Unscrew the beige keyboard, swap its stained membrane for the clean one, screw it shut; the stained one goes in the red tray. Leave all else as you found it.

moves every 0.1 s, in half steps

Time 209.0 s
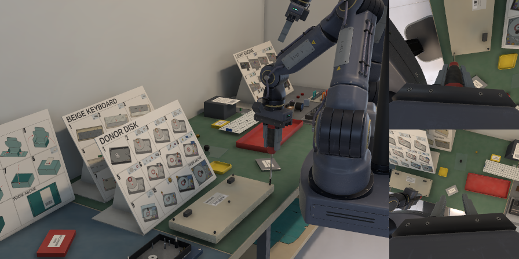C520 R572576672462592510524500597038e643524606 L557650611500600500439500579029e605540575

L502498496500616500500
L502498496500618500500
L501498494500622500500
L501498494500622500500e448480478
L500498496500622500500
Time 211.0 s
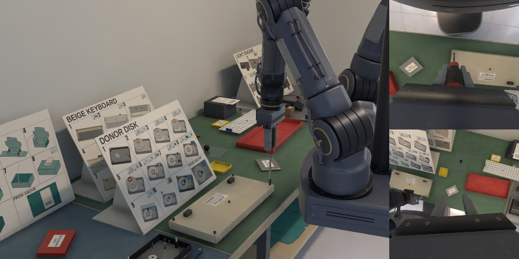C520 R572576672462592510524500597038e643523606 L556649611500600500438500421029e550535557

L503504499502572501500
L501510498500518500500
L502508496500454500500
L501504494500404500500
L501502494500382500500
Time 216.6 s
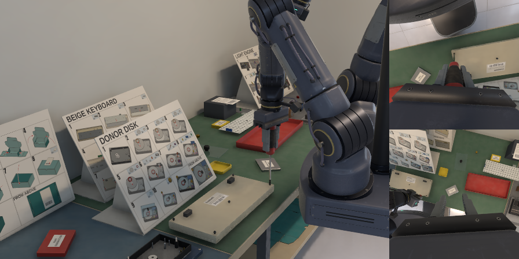C520 R572576672462592510524500597038e643524606 L556651612500600500427500432029e545537556

L501504494500404500500
L501502494500382500500
L503502495498378499500
L503502495498374499500e552486516
L503502495498376499500
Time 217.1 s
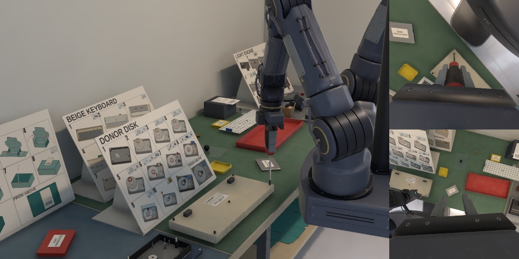C520 R572576672462592510524500597038e643524606 L556651611500600501525501403029e556533559

L505502494500376500500
L505502494500376500500
L504502495501376498500
L504502495499378497500e552496520
L505502498499378497500
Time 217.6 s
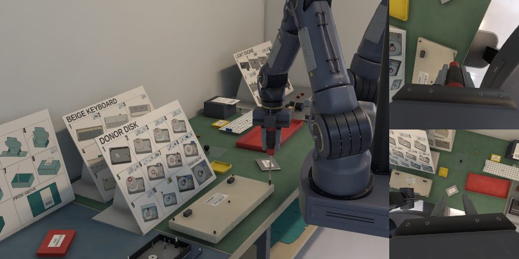C520 R572576672462592510524500597038e643524606 L556651610500600501598500480029e569531562

L507502499498376499500
L507502499500376500500
L505502498501374498500
L504502500501378498500
L504502500501376498500e558514523
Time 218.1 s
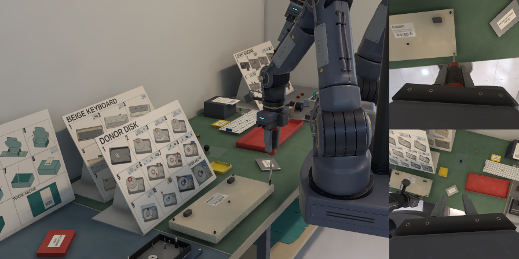C520 R572576672462592510524500597038e643524606 L557650611500600500561500579029e583532567

L504502502501376498500
L502502501501376498500
L502502501500378500500
L502502501500376500500
L500502500500376500500e559532525
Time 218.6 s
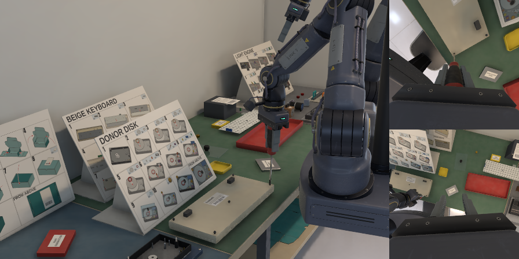C520 R572576672462592510524500597038e643524606 L557650611500600500455500589029e597537572

L500502500501386498500
L500502500500424500500
L501502498500470500500
L501502498
hold
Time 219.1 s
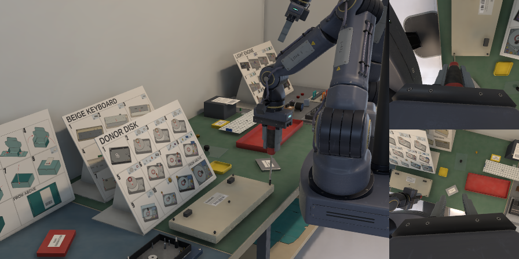C520 R572576672462592510524500597038e643524606 L557650612500600500421500561029e604541575

L501500498
L501496498
L501490498500508500500
L502490496500548500500
L502494496500594500500
L502498496500616500500e454474481
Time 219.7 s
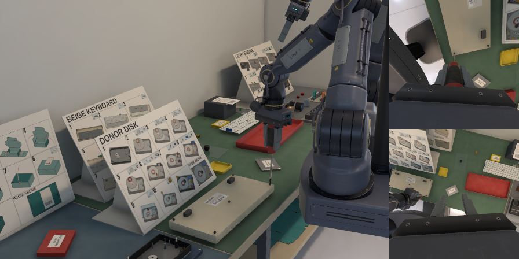C520 R572576672462592510524500597038e643524606 L557649611500600500438500578029e600538573

L502498496500622500500
L503500495500624500500
L501498494500622500500
L500498496500620500500
L498498495500622500500e449488481
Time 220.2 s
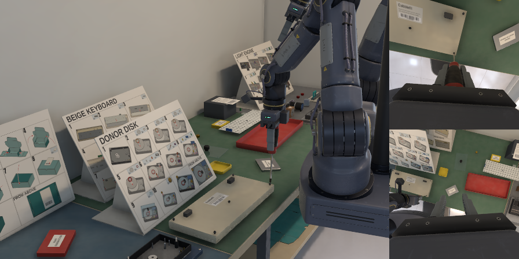C520 R572576672462592510524500597038e643524606 L557649611500600500553500584029e586532567

L498498495500620500500
L500498496500622500500
L499500497500624500500
L497500496500624500500
L497498496500620500500e452500484
